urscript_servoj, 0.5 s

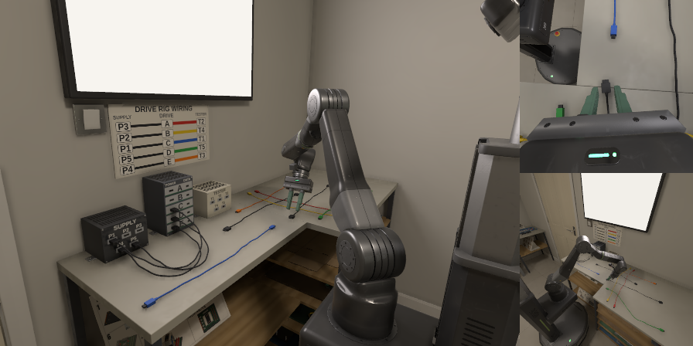R joints 41 46 67 19 90 -144, 440 -317 40, -8 50 -87, 99 15 0, 29. Torso joints 330. Base. Camera -85 652 459, 56 -79 -25, -81 -59 2
servoj([0.7158, 0.8096, 1.1723, 0.3292, 1.5736, -2.5089])
rq_move(189)
set_torso([0.330])
set_base([0.000, 0.000, 0.0000])

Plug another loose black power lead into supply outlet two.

servoj([0.7098, 0.8268, 1.1994, 0.3288, 1.5333, -2.5246])
set_base([0.000, 0.000, -0.0001])
